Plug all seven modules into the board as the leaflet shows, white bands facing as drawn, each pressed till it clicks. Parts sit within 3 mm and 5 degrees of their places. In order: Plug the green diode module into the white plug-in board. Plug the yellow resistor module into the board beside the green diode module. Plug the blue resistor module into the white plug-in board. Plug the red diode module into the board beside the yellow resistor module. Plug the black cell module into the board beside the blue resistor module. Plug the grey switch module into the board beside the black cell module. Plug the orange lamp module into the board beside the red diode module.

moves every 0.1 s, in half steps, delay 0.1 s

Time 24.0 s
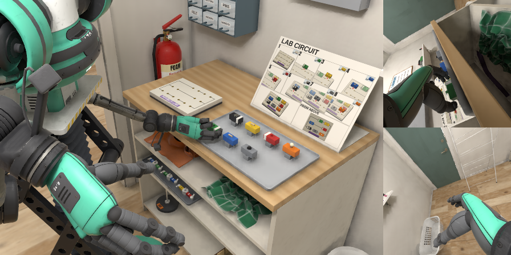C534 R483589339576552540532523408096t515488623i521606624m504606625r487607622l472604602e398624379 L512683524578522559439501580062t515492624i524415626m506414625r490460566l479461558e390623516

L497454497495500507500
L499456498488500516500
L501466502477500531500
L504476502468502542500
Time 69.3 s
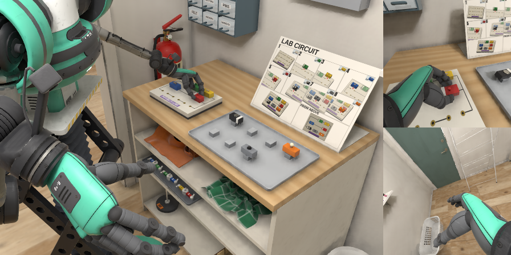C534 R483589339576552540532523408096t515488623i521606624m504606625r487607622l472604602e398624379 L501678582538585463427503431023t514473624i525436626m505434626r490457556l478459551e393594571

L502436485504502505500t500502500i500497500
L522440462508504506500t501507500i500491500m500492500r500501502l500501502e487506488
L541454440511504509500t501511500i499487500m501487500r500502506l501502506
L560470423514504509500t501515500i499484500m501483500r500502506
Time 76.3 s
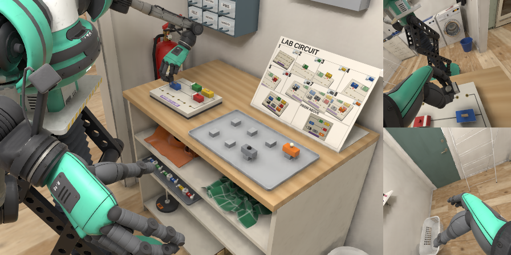C534 R483589339576552540532523408096t515488623i521606624m504606625r487607622l472604602e398624379 L470666598478597512564505577021t515471624i524435626m506435625r489458556l478458551e433581582

L488546508
L497530503
hold
hold
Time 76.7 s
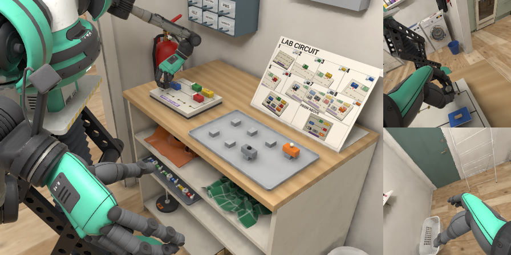C534 R483589339576552540532523408096t515488623i521606624m504606625r487607622l472604602e398624379 L466675600479597515575506566021t515471624i524436625m506435625r490457556l478458551e434586580

L500500500
hold
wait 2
L506504500502502499500
L507508502504502499500
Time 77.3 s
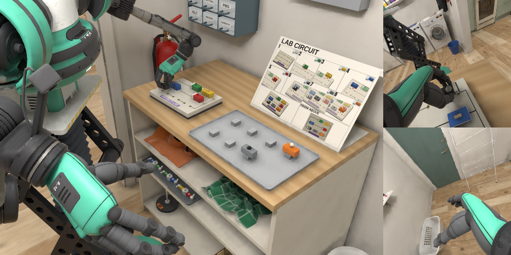C534 R483589339576552540532523408096t515488623i521606624m504606625r487607622l472604602e398624379 L466675600479597516575505566021t516471624i524436625m506435625r490457556l478458551e434586580

L506508500
L503504500
L500504500
L500506500
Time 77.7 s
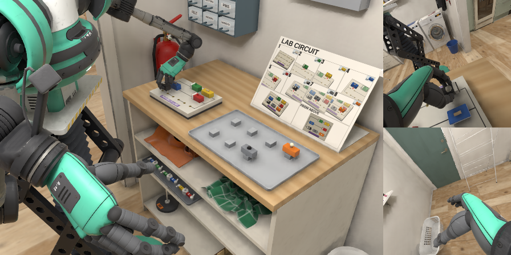C534 R483589339576552540532523408096t515488623i521606624m504606625r487607622l472604602e398624379 L468676600480596517575504566021t516471624i524436625m506435625r490457556l478458551e435588579

L500510500
L500512500
L500510500
hold
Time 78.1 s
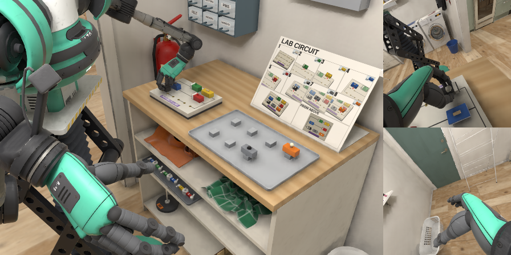C534 R483589339576552540532523408096t515488623i521606624m504606625r487607622l472604602e398624379 L467678600480596517575504566021t516471624i524436625m506435625r490457556l478458551e436589578

hold
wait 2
L500510500t503471489i497516494m500514495
L500520500t504465484i497520492m499517492
L500526500t504464483
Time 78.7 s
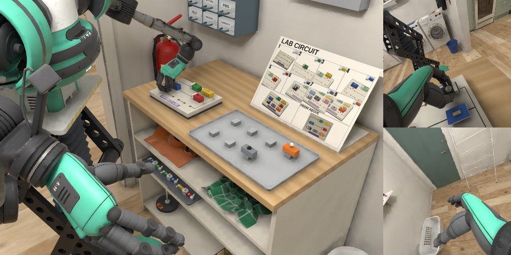C534 R483589338576552540532523408096t515488623i521606624m504606625r487607622l472604602e398624379 L467679600480596517575504566020t516471624i524436625m507436625r490457556l478458551e436591577

L501526502t504464484m499517493
L501524502i496521492
L500516500i496519493m499518492
L500508500
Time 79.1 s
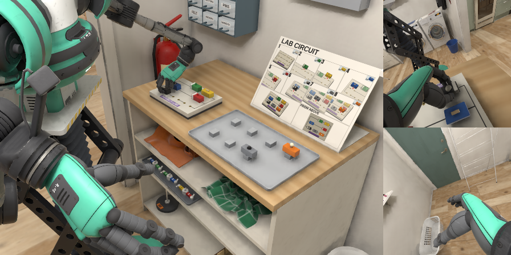C534 R483589338576552540532524408096t515488623i521606624m504606625r487607622l472604602e398624379 L468681600479596518575504566019t516470624i524436625m508435625r490457556l478458551e438592576

L500500500499500498500
L500496500
L500494500
hold
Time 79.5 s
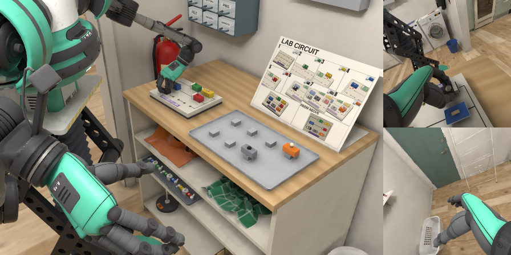C534 R483589339576552540532523408096t515488623i521606624m504606625r487607622l472604602e398624379 L467681600480596517576504565020t516470624i523435625m507435625r490457556l478458551e436591577

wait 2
Lt503472489i499515495m498514494
Lt501490498i500505499m499505499
L503478500t500501500i500499500m501500500
L504456502500498500500t500501500i499499500m501499500
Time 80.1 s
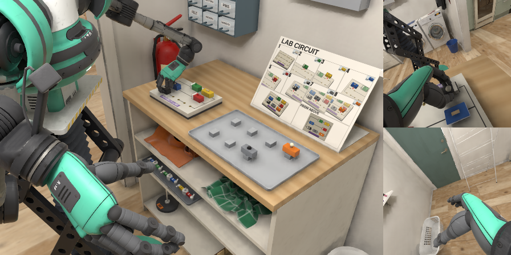C534 R483588339576552540532523408096t515488623i521606624m504606625r487607622l472604602e398624379 L467681600480596517575504566022t515471624i524435625m506435626r490457556l478458551e436590577

L509432498501486502500t500501499i499498499m501498499
L515428487501472502500t500503500i500497500m500498499
L529442464503456503500t500509500i500492500m499492500r500501502l500500503
L541462440501442504500t500513500i501487500m499488500r500502506l501502505
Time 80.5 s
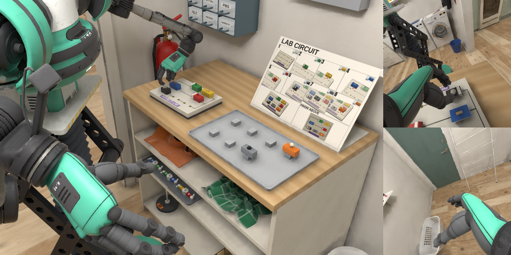C534 R483589339576552540532523408096t515488623i521606624m504606625r487607622l472604602e398624379 L470668599478596516567503574027t515474624i523432625m508432625r490457556l478458551e434583581

L552482423501434504500t500516500i501483500m499484500r500501504l501503506
L553494418501432504500i501489500m500490500r501503504l500501503
L552500417501432504500i500496500m500495500r500502503l500500502
L551500418500432506500r500501503l500500502
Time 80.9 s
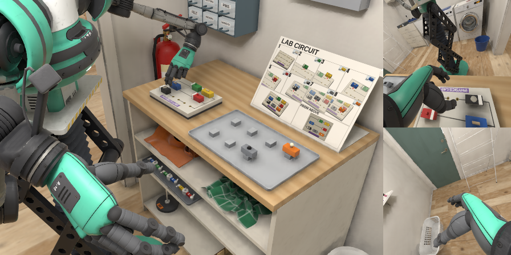C534 R483589339576552540532523408096t515488623i521606624m504606625r487607622l472604602e398624379 L478665586471595507534503594058t515489624i524416625m507417625r490459561l478460557e434585580

L552500417500432506500e486512496
L552502417498432504500r500500502e480508499
L551502418498432504500r500499502l501500501e472506501
L551502418498430504500e467508502
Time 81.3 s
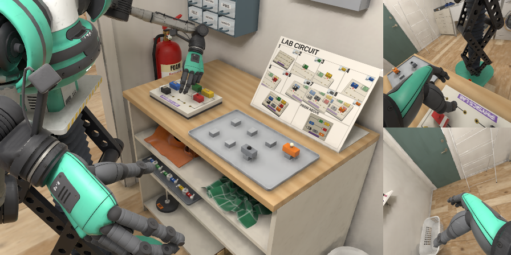C534 R483588339576552540532523408096t515488623i521606624m504606625r487607622l472604602e398624379 L489664569467594493488503599060t515491624i524416625m507416625r490461565l478460559e432588579

L551502418498430504500e466508501
L549500417497432503500l500501500e465508499
L549500417496432501500e465506499
L549502417496432501500
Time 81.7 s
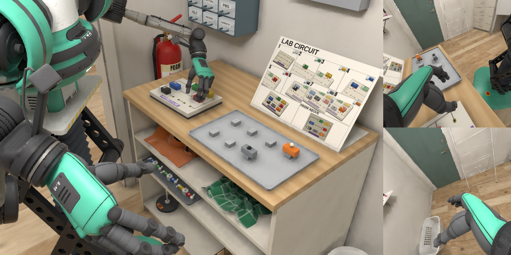C534 R483588339576552540532523408096t515488623i521606624m504606625r487607622l472604602e398624379 L500664550472593475440503580060t515491624i524416625m507416625r490460566l479461559e424590580

L549502417496430501500
L548502418497432503500
L542502423496436501500
L540502430497442500500
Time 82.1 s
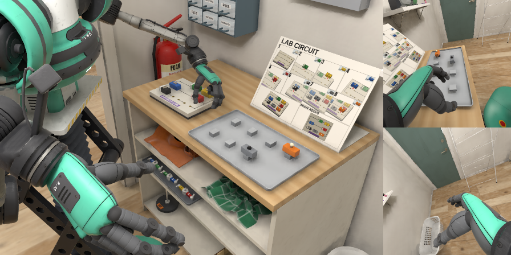C534 R483589339576552540532523408096t515488623i521606624m504606625r487607622l472604602e398624379 L510665533484591463410502544060t515491624i524416625m507416625r490460566l478461559e422589580

L535502434496448498500e505512493
L535498434496450498500e489554470
L534498433496450498500
L540498430497444497500
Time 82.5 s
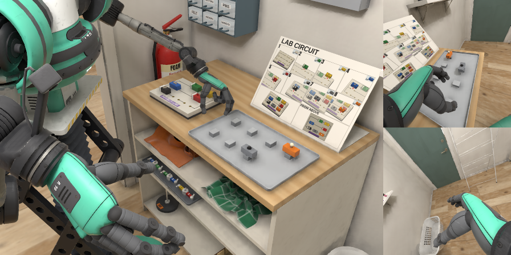C534 R483588339576552540532523408096t515488623i521606624m504606625r487607622l472604602e398624379 L517665521496590457401503514060t515491624i524416625m507416625r490460566l478461559e422593578

L546498425497436497500
L549500420497430497500
L551500415497430497500
L548508418497436497500
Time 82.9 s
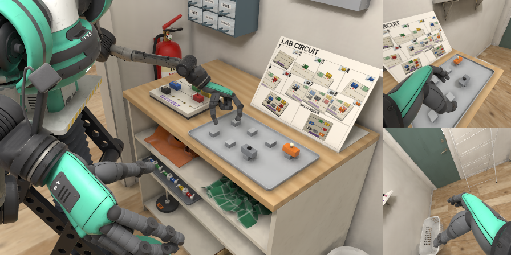C534 R483588339576552540532523408096t515488623i521606624m504606625r487607622l472604602e398624379 L526665507515589457404503473060t515491624i524416625m507416625r490460566l478461559e415618553

L542520423497444497500e523542354
L529534442499462498500e529516421
L518540466502482499500e528502481
L506534489e518500505
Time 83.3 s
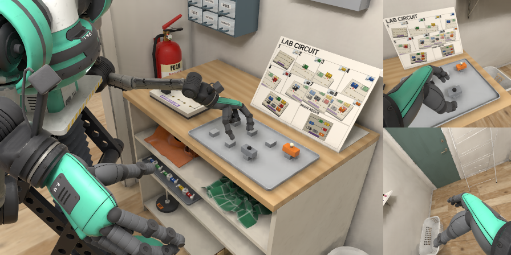C534 R483589338576552540532523408096t515488623i521606624m504606625r487607622l472604602e398624379 L535669492532588464421504438060t515491624i524416625m507416625r490460566l478461559e420628525

L500518497e507500508
hold
hold
hold
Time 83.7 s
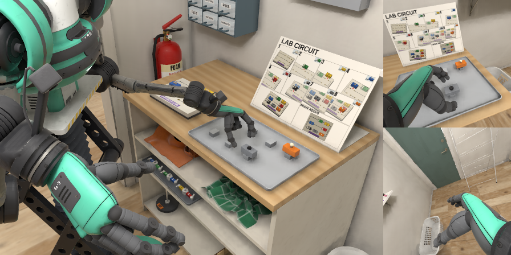C534 R483589339576552540532523408096t515488623i521606624m504606625r487607622l472604602e398624379 L535673491533588465422504438060t515491624i524416625m507416625r490460566l478461559e421628526

hold
hold
L515516502t500495500i500504500m500504500e519498510
L529534506t500494500i500505500m500505500e537496518
